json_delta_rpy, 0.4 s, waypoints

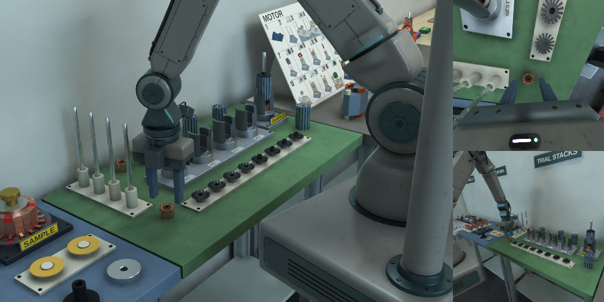R 456 198 832, 0 0 -100, -90 -44 0, 45. Camera -406 765 1407, 69 -58 -43, -65 -76 -1

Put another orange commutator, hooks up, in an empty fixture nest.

{"arm": {"position": {"x": 0.0, "y": 0.9, "z": -32.3}, "rotation": {"roll": 0.2, "pitch": 0.1, "yaw": -5.2}}}
